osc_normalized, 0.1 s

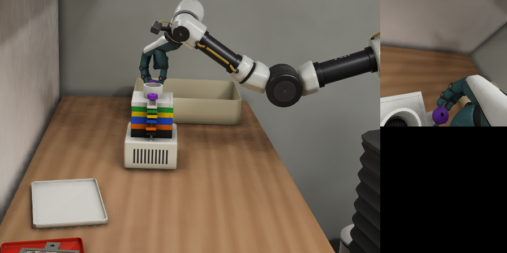R 640 -445 209, 0 0 -100, 57 -82 0, 30, tips 15 25 124, 24 69 126, 6 71 126, -9 40 64, -21 39 57. Base. Camera 948 1263 623, -23 -93 -30, -97 22 5

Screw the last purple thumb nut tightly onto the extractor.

[-0.003, 0.000, -0.003, -0.001, 0.002, 0.331, 0.34, 0.000, 0.000, 0.000, 0.000, 0.001, 0.006, 0.000, 0.000, 0.000, 0.000, 0.000, 0.000, -0.001, 0.000, 0.006, 0.000, 0.000, 0.000]
